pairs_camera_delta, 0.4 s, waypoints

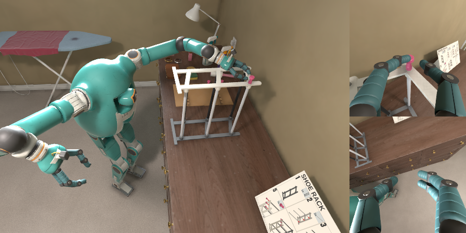R -309 189 713, 54 55 64, -12 80 -59, 42, tips 0 -30 146, 12 29 146, -12 29 146. L 373 -220 1094, 85 52 -9, -47 67 -58, 34, tips 0 34 146, 12 -2 145, -12 -31 148. Base. Camera 1105, 4 -69 -72

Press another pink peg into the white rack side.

R: position x=+0 y=+0 z=+0 grip=+1 thumb thumb_x=+0 thumb_y=+0 thumb_z=+0 index index_x=+0 index_y=+0 index_z=+0 middle middle_x=+0 middle_y=+0 middle_z=+0 | L: position x=-28 y=-124 z=+93 rotation rx=+8.3 ry=-19.3 rz=-11.3 grip=-3 thumb thumb_x=+0 thumb_y=-3 thumb_z=-1 index index_x=+0 index_y=+1 index_z=-1 middle middle_x=+0 middle_y=-1 middle_z=-1
